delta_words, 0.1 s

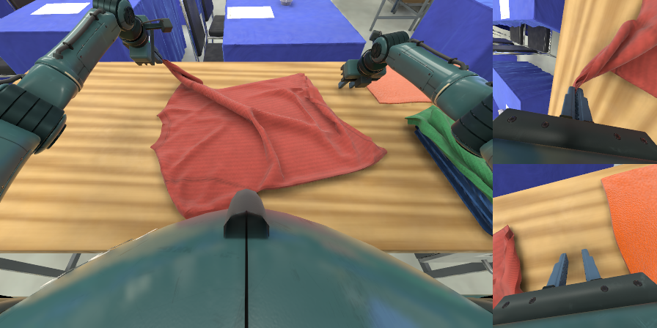R 350 396 631, 1 83 56, 100 -2 1, 27. L -285 316 652, 1 78 63, 1 63 -78, 3. Base. Head 0 54. Camera 1216, 0 81 59, 100 0 0

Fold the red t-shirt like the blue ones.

R right 6 up 16 near 7 tipaway 0 L right 10 down 5 away 4 tipaway 1 close 2 B500500500 E500500
